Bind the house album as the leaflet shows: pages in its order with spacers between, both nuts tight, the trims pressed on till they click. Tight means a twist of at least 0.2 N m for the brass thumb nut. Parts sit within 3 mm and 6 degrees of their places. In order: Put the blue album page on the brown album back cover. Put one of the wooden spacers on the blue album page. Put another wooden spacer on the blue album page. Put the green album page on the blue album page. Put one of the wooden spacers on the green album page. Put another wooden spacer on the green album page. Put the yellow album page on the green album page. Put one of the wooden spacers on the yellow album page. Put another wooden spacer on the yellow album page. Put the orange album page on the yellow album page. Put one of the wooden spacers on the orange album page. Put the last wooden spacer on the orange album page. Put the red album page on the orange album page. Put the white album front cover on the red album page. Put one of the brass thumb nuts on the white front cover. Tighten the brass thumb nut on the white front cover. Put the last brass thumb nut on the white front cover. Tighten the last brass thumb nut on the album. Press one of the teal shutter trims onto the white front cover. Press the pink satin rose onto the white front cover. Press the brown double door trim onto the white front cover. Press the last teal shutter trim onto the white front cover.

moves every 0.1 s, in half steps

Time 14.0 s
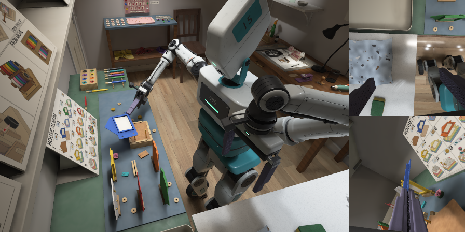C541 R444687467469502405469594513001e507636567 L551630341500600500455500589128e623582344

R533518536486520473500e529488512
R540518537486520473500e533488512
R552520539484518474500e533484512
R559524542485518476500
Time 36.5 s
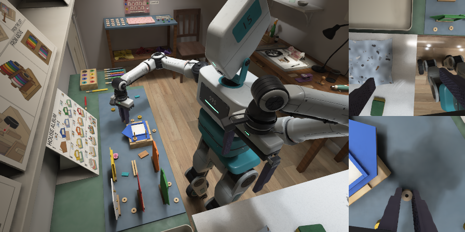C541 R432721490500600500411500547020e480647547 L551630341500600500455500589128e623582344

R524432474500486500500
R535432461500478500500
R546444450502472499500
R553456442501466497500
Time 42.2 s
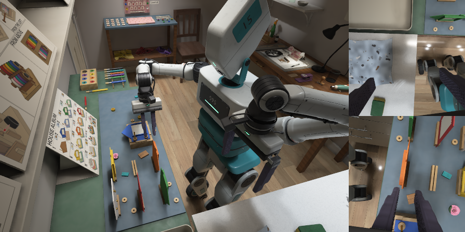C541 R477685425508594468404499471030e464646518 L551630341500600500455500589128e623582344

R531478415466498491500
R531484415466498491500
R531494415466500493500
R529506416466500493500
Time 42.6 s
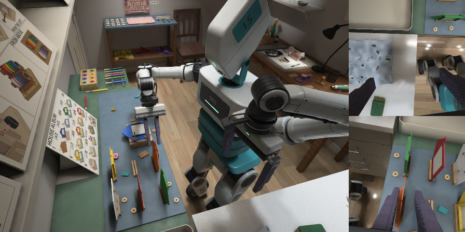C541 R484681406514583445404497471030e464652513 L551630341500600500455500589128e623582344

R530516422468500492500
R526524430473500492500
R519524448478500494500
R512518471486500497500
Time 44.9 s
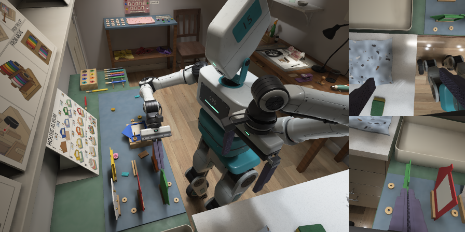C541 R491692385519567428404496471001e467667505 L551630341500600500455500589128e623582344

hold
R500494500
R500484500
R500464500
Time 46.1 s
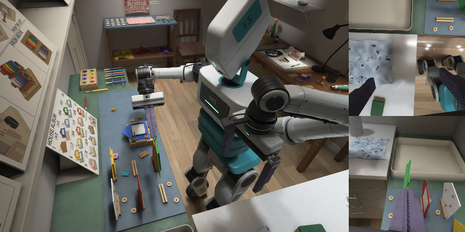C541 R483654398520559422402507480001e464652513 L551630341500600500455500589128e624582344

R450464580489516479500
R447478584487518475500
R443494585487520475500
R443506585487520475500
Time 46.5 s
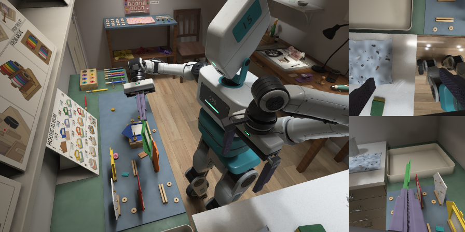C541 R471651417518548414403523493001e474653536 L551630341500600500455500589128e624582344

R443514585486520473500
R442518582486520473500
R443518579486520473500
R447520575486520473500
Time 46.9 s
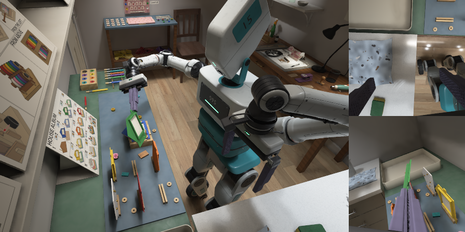C541 R458654435512535407410543504001e490649556 L551630341500600500455500589128e624582344

R455522572486520473500
R465524570486520473500
R473526568486522473500e547408523
R478526566484522474500
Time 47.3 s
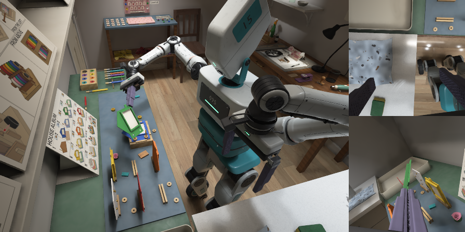C541 R450660451502523403422561513001e503630565 L551630341500600500455500589128e624582344

R483526562484522474500
R490530557486520471500
R492532551486520471500
R493534544484522474500
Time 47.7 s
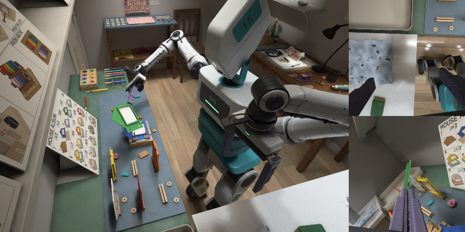C541 R448667464490512401439578516001e509623566 L551630341500600500455500589128e624582344

R499534538484522474500
R502536534486520473500
R504540529486520473500
R506542524486520471500
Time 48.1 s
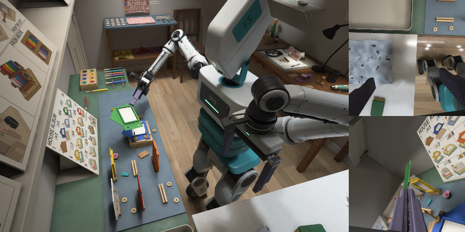C541 R448675471475505403460590515001e511622567 L551630341500600500455500589128e624582344

R509542522486520471500
R515544520486520473500
R521544519486520473500
R528546520486520473500
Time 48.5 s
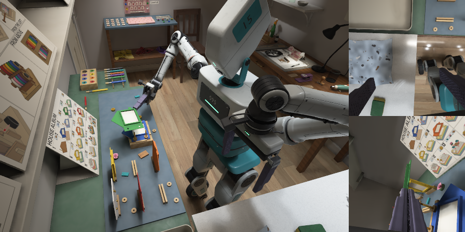C541 R452685476461501408482598509001e511623567 L551630341500600500455500589128e624582344

R540546522484520474500
R543542525488518477500
R540538522489514481500
R530530513493510488500
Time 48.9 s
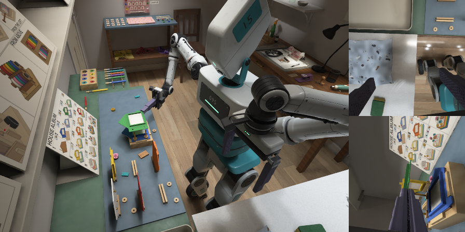C541 R461694481449500414499600501001e510626567 L551630341500600500455500589128e624581344

R516520506498504494500
hold
R502504499
hold
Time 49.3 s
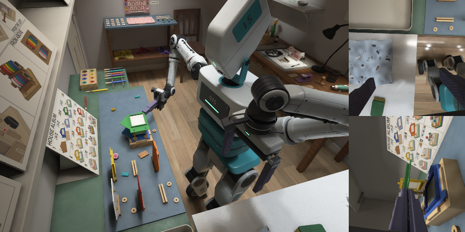C541 R462696481448501415500600501001e509627567 L551630341500600500455500589128e624581344

R500500500
hold
R500500500
R500506500
R500512500497502499500
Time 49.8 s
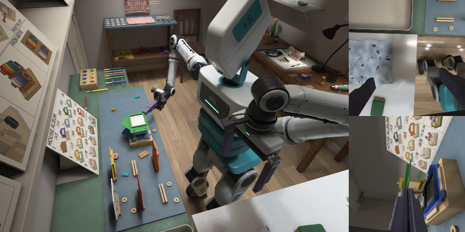C541 R462697481448500415500600501001e508628567 L551630341500600500455500589128e624581344

R500518500
R500524500
R500526500
R500522500
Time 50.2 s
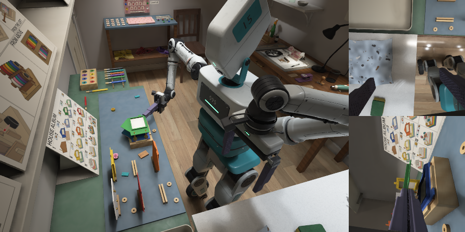C541 R462702481448500415500600500001e506633567 L551630341500600500455500589128e624581344

R500516500
R500508500
hold
R500500500
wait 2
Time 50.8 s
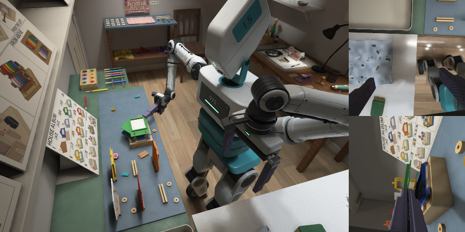C541 R462704481447500415500600500001e505635566 L551630341500600500455500589128e624581344

R500504500503500501500
R500508500503500503500
R500516500506500504500
R500522500508500503500
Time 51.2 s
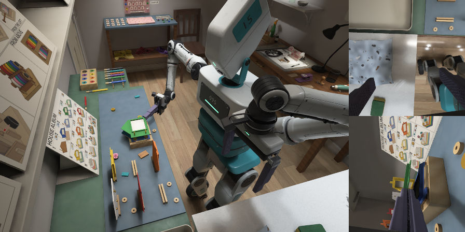C541 R462706481447502415499600503001e505635566 L551630341500600500455500589128e624581344

R500520500507500501500
R500514500505500502500
R500506500503500501500
hold
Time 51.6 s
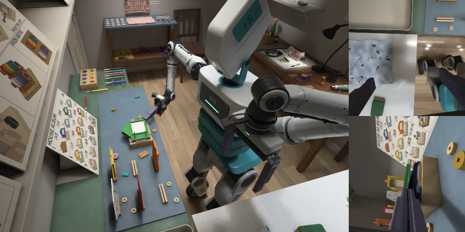C541 R462709481448504415497600507001e504637566 L551630341500600500455500589128e624581344

hold
hold
R500500500500500500511
hold
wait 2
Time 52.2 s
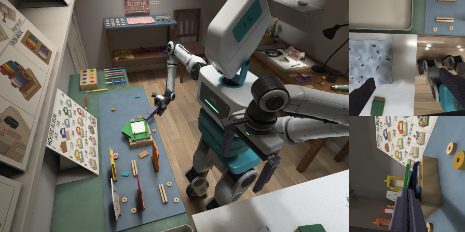C541 R462709481448504415498600507009e504636566 L551630341500600500455500589128e624581344

hold
hold
R499500503
R501500506
R502500514
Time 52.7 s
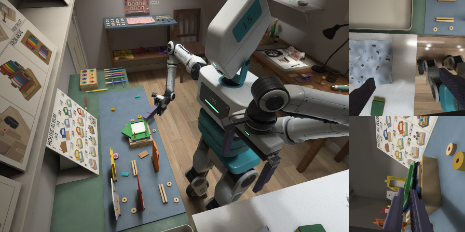C541 R462709482448504415497600507012e505636566 L551630341500600500455500589128e624581344

R501500522
R501500522
R501500517
R500500511
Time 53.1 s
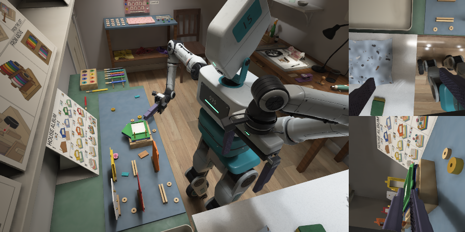C541 R462709486448504415497600507012e505635566 L551630341500600500455500589128e624581344

hold
hold
hold
R500490500499500498524
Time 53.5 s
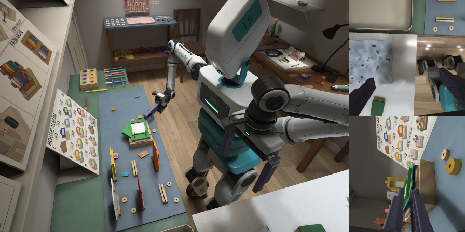C541 R462709487448504415498600507012e505635566 L551630341500600500455500589128e624581344

R497478499
R484466494503498501500
R468458486
R443464474504496500500
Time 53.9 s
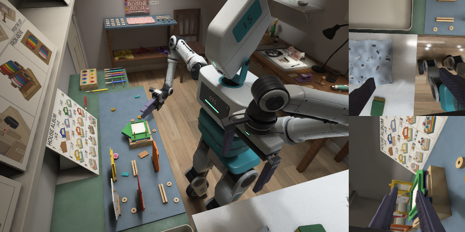C541 R457701484449506414498600508036e508629567 L551630341500600500455500589128e624581344

R424476465506496499500
R412482464507496501500
R409486461509494501500
R407494462512492502500
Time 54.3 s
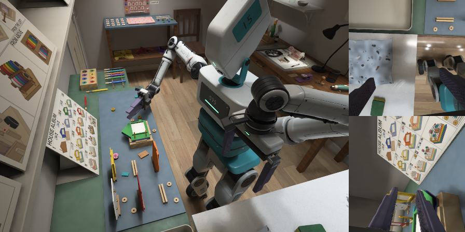C541 R437697476453511412497599514036e506631566 L551630341500600500455500589128e624581344

R409502465514492503500
R415510474520490502500
R425514482525486502500
R446518497527484502500
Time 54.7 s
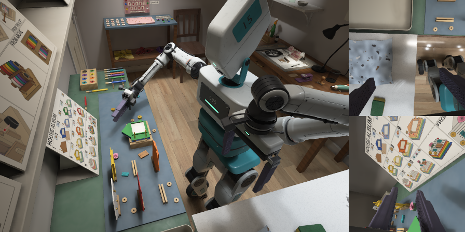C541 R420699470462524411492595529036e500640563 L551630341500600500455500589128e624581344

R469522509529484503500
R486522519530482504500
R499522522529482503500
R506522524531482502500
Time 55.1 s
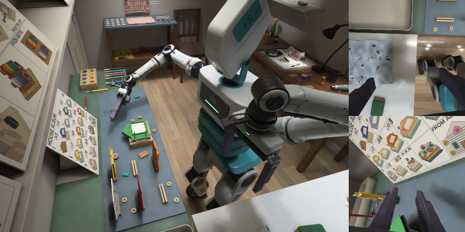C541 R418704475473543414485587548036e497643562 L551630341500600500455500589128e624581344

R509520522532480504500
R510518524532480504500
R512518523531480502500
R515518524529480503500
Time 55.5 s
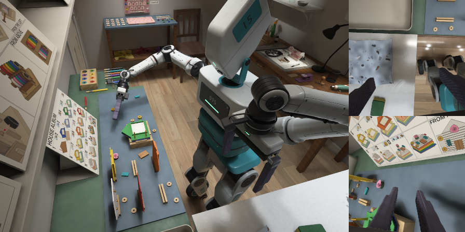C541 R420708480484562423474573564036e496643561 L551630341500600500455500589128e624581344

R517516523529480503500
R516514522531482502500
R518514521532482504500
R519512520530480504500
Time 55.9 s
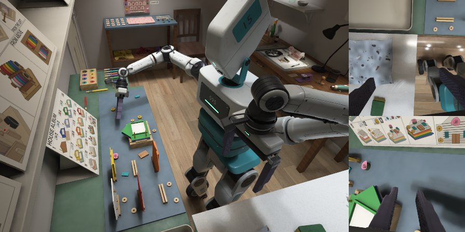C541 R424711485492578438462555574036e494643560 L551630341500600500455500589128e624581344

R521512519529480503500
R523512518529480503500
R525510518529480503500
R525508518531480502500
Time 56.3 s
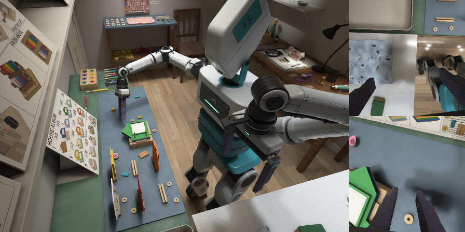C541 R428713488498589454451539578036e493643559 L551630341500600500455500589128e624581344

R527508517531480502500
R527508517529480503500
R527506517529480503500
R529506516529482503500
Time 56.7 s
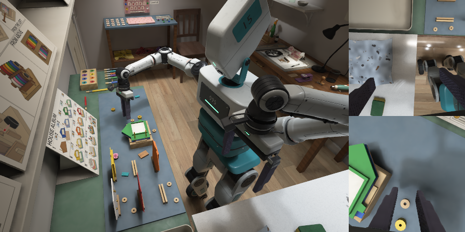C541 R435715493501598479437517576036e490644557 L551630341500600500455500589128e624581344

R530508515529482503500
R525508513528482503500
R523510512523486503500
R517512508515490500500
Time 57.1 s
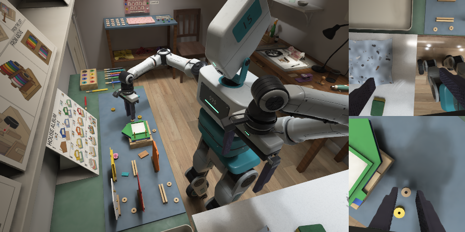C541 R440717495500600498428502570036e488646555 L551630341500600500455500589128e624581344

R508510503508494499500
R503506501
hold
hold
hold
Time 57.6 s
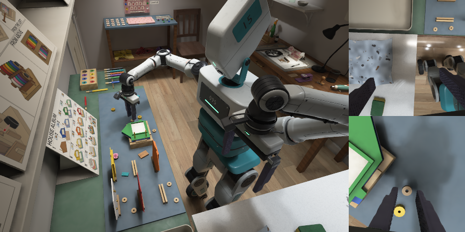C541 R441718496501600500427500568036e488646554 L551630341500600500455500589128e624581344

R500506500
R500514500
R500524500
R500528500
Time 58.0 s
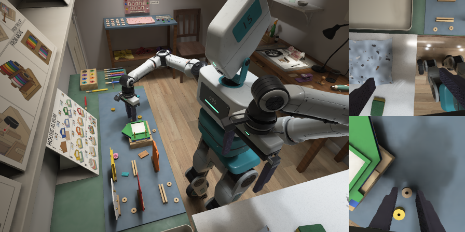C541 R441721496501600500427501568036e487647554 L551630341500600500455500589128e624581344

R500524500501500502500
R500516500
hold
R500502500
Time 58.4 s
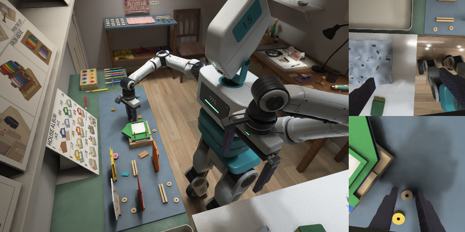C541 R441725496500600500427500568036e487648554 L551630341500600500455500589128e624581344

hold
hold
R500500500500502500464
hold
R500500500500500500500
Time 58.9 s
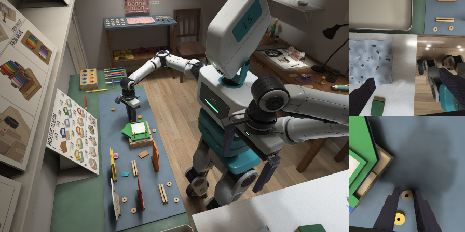C541 R441725496500600500428500569021e488648554 L551630341500600500455500589128e624581344

hold
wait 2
R500498500
R501488497
R502474495500498500500
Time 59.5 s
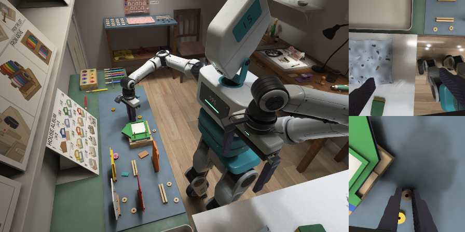C541 R441723495500600500427500569021e488648554 L551630341500600500455500589128e624581344

R508448488500492500500e495482498
R514428477500488500500e491480495
R522420465500482500500e486492488
R528426453501476497500e479500481
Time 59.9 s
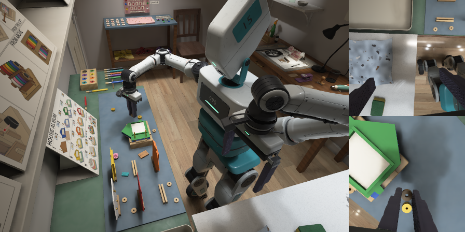C541 R445707489499600500420499560021e486645553 L551630341500600500455500589128e623582344

R532442443501472497500e470502471
R537460434499468498500
R542472430500464500500
R541476428500464500500
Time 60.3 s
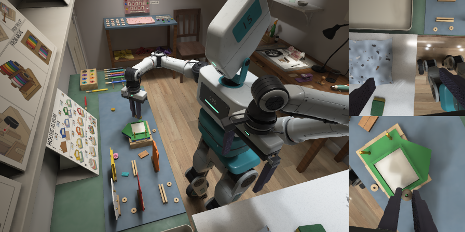C541 R453699475499600500407499537021e479646545 L551630341500600500455500589128e623582344

R541478428499464498500
R541480428499464498500
R541484428500464500500e464500441
R540490431500466500500e467484444
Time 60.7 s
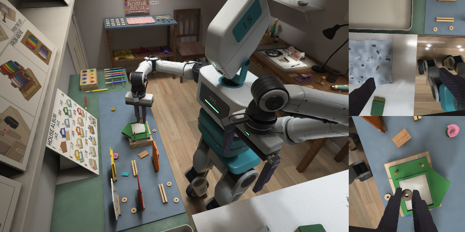C541 R462695459499600501401499510021e470647532 L551630341500600500455500589128e623582344

R534500442499472498500e476490454
R526510458499480498500e484502463
R513514479499490498500
R503510492498496501500
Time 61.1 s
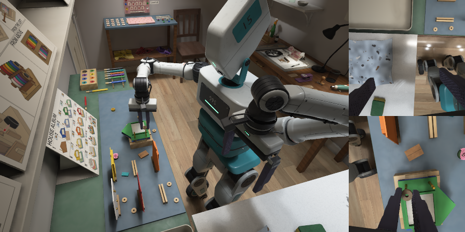C541 R467696451500600500400500498021e466646524 L551630341500600500455500589128e623582344

hold
R500502500
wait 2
R500502500
R503506501
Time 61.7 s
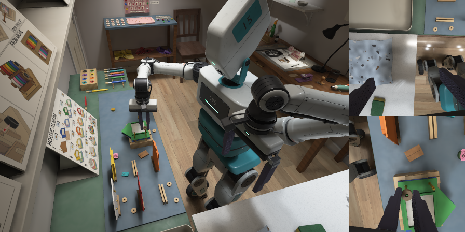C541 R467697451500600500400500497021e467646524 L551630341500600500455500589128e623582344

R503512501
R501514502501500497500
R501512502
R502510499500498500500
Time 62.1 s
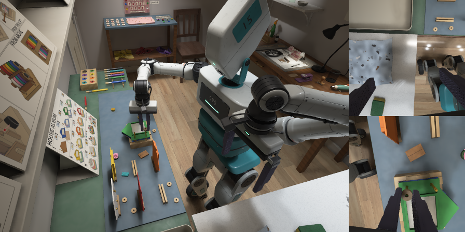C541 R467700451501600500400501497021e467647525 L551630341500600500455500589128e623582344

R500508500
R500506500
hold
hold
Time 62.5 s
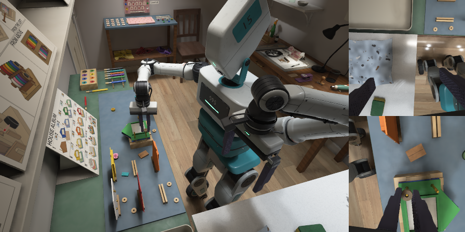C541 R467701451501600500400501497021e467648525 L551630341500600500455500589128e623582344

hold
R500506500
R500514500
R500526500
R500536500
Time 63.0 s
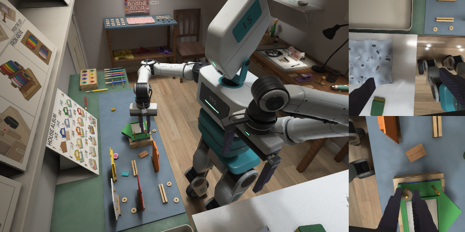C541 R467704451500600500400501497021e467649525 L551630341500600500455500589128e623582344

R500536500
R500528500
R500518500
R500508500
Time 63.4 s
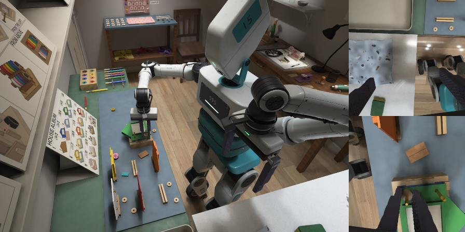C541 R467710451501600500400501497021e468652526 L551630341500600500455500589128e623582344

hold
hold
R500500500500500500515
hold
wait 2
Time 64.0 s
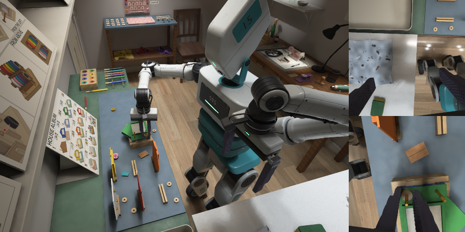C541 R467711451500600500400500497034e468652526 L551630341500600500455500589128e623582344

hold
hold
R500498500
R500490500
R501476497
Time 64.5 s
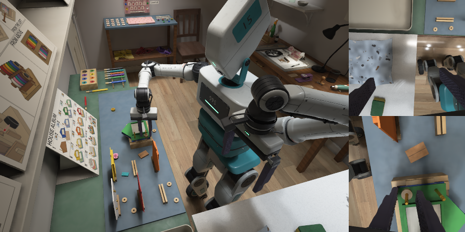C541 R467709451500600500400500497036e468652526 L551630341500600500455500589128e623582344

R505454491500504500500
R509434481500508500500
R520430461500514500500e479460450
R529434440500520500500e475436437
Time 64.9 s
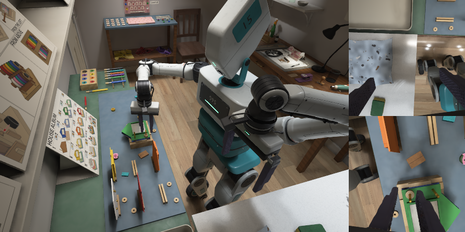C541 R471695445500600500400500505036e465646520 L551630341500600500455500589128e623582344

R535442429502524499500e475434422
R540448422500528500500e484436413
R542456416500530500500e492442410
R543464414500530500500
